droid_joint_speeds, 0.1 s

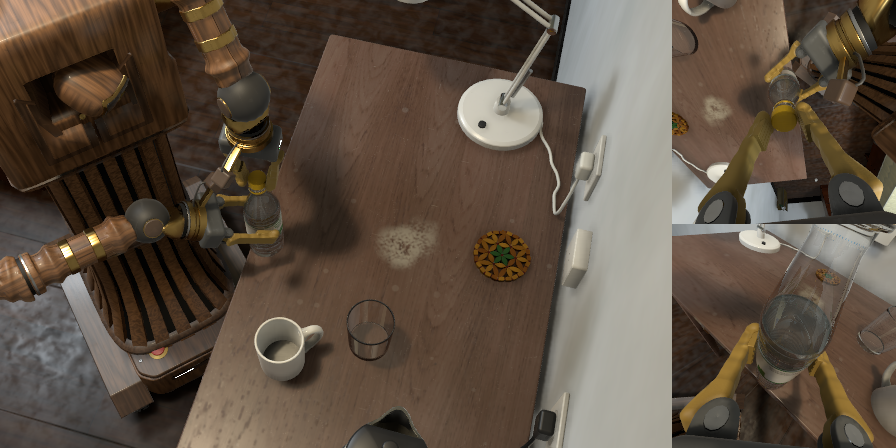R joints 61 14 85 104 -153 -26 35, 365 190 91, 19 88 -45, 98 -21 0, 56. L joints 160 -13 2 126 20 -34 130, 365 189 229, 0 0 -100, -64 -76 0, 30. Torso joints 378. Camera 1042 -48 1332, -43 24 -87, 49 87 0

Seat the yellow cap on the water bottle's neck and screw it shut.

[0.00, 0.00, 0.00, 0.00, 0.00, 0.00, 0.00, 0.49, -0.02, -0.02, 0.03, 0.01, 0.03, 0.04, 0.01, 0.79, 0.000]
